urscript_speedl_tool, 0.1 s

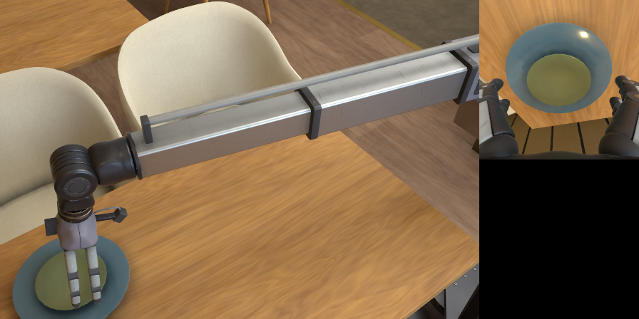R -317 892 581, -17 98 -7, 36 0 -93, 126, tips 18 -90 136, 18 90 136, -18 90 136, -18 -90 136. Camera 972, 0 72 69, 100 0 0

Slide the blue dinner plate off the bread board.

speedl(in_tool([-0.044, -0.001, 0.007, 0.02, 0.02, 0.00]), a=5)
rq_move(0)
set_thumb([0.000, 0.000, 0.000])
set_index([0.000, 0.000, 0.000])
set_middle([0.000, 0.000, 0.000])
set_ring([0.000, 0.000, 0.000])
